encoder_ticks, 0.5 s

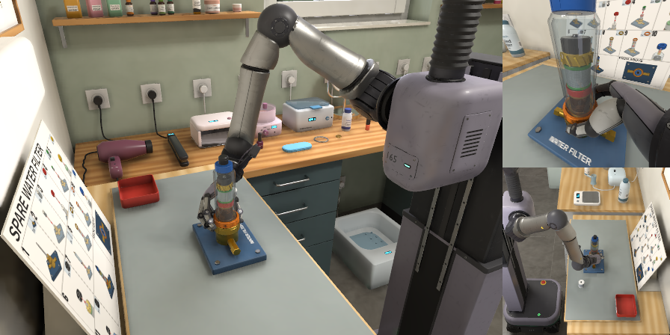R joints 132 18 -12 117 -78 53 75, 465 -127 72, -4 75 -66, 100 7 1, 51, tips 12 6 105, 20 69 105, 4 70 105, -8 35 48. Torso joints 790. Base. Camera 652 501 533, -33 -83 -45, -93 37 -1
3545,2250,1912,3375,1164,2646,2906,51,12,6,105,20,69,105,4,70,105,-8,35,48,790,0,0,2048

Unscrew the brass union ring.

3280,2128,1916,2766,580,3099,3113,37,15,28,102,20,60,104,5,60,103,-8,36,47,790,0,0,2048
